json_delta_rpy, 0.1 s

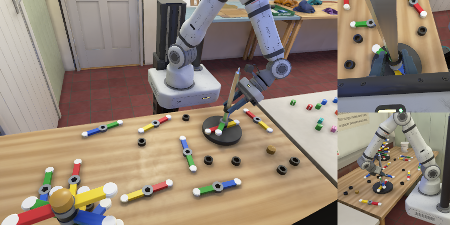R 421 72 1020, -4 -71 -71, -100 6 0, 31. Base. Camera 983 -379 1522, -73 26 -63, 30 95 5

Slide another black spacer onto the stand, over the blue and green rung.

{"arm": {"position": {"x": -0.5, "y": 0.3, "z": -11.9}, "grip": 0.24}}
